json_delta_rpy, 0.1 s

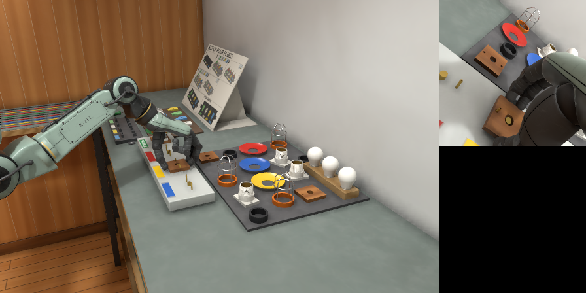R 457 219 51, 5 -3 -100, 98 22 4, 54, tips 20 19 148, 31 93 150, 8 92 150, -13 52 68. Base. Camera 419 -762 512, 15 91 -39, 98 -17 -3

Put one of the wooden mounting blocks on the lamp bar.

{"arm": {"position": {"x": 0.1, "y": 0.0, "z": 0.7}, "grip": 0.34}}
